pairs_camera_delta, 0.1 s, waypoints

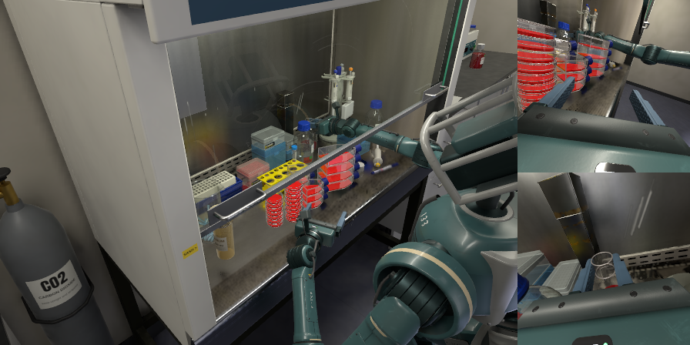R 218 -218 1525, -71 -20 67, 68 -41 60, 32. L 207 122 1078, 45 -49 74, 89 20 -41, 100. Camera 1535, -5 -86 -51

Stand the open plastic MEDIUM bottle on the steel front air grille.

R: position x=+10 y=-2 z=-19 rotation rx=-0.2 ry=+0.2 rz=-0.1 grip=-6 | L: position x=+0 y=+0 z=-1 rotation rx=+0.0 ry=-0.1 rz=+0.1 grip=+1
